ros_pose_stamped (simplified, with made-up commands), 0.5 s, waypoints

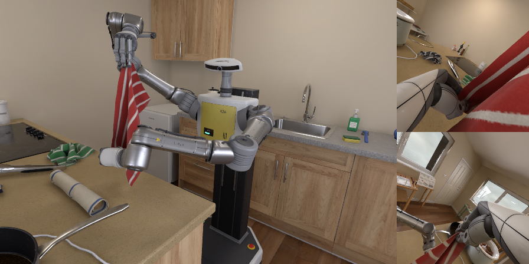R 619 -85 1386, 28 21 -94, 74 58 35, 0, tips 17 42 136, 26 56 136, 7 55 136, -11 51 131. L 665 -116 1044, -66 -65 -38, -70 72 0, 0, tips 18 -46 132, 24 -60 135, 6 -60 134, -11 -59 132. Base. Camera 1162 657 1400, -77 -58 -28, -61 79 4
right_pose: {position: {x: 0.6190, y: -0.0849, z: 1.3862}, orientation: {x: 0.431, y: 0.885, z: 0.159, w: 0.078}}
right_gripper: {position: 0.0000}
right_thumb: {thumb_x: 0.0170, thumb_y: 0.0424, thumb_z: 0.1358}
right_index: {index_x: 0.0257, index_y: 0.0555, index_z: 0.1361}
right_middle: {middle_x: 0.0069, middle_y: 0.0546, middle_z: 0.1357}
right_ring: {ring_x: -0.0111, ring_y: 0.0514, ring_z: 0.1312}
left_pose: {position: {x: 0.6652, y: -0.1163, z: 1.0440}, orientation: {x: 0.313, y: -0.768, z: 0.209, w: 0.518}}
left_gripper: {position: 0.0000}
left_thumb: {thumb_x: 0.0180, thumb_y: -0.0461, thumb_z: 0.1319}
left_index: {index_x: 0.0239, index_y: -0.0603, index_z: 0.1346}
left_middle: {middle_x: 0.0064, middle_y: -0.0602, middle_z: 0.1340}
left_ring: {ring_x: -0.0109, ring_y: -0.0587, ring_z: 0.1317}
base: {forward: 0.0000, left: 0.0000, turn_left: 0.000}

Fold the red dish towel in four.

right_pose: {position: {x: 0.6224, y: -0.0955, z: 1.3821}, orientation: {x: 0.454, y: 0.875, z: 0.156, w: 0.059}}
right_gripper: {position: 0.0005}
right_thumb: {thumb_x: 0.0190, thumb_y: 0.0617, thumb_z: 0.1285}
right_index: {index_x: 0.0226, index_y: 0.0442, index_z: 0.1321}
right_middle: {middle_x: 0.0063, middle_y: 0.0489, middle_z: 0.1328}
right_ring: {ring_x: -0.0111, ring_y: 0.0522, ring_z: 0.1312}
left_pose: {position: {x: 0.6666, y: -0.1060, z: 1.0532}, orientation: {x: 0.330, y: -0.770, z: 0.213, w: 0.503}}
left_thumb: {thumb_x: 0.0181, thumb_y: -0.0535, thumb_z: 0.1290}
left_index: {index_x: 0.0238, index_y: -0.0533, index_z: 0.1326}
left_middle: {middle_x: 0.0065, middle_y: -0.0582, middle_z: 0.1340}
left_ring: {ring_x: -0.0109, ring_y: -0.0567, ring_z: 0.1317}
base: {forward: 0.0000, left: 0.0007, turn_left: 0.000}
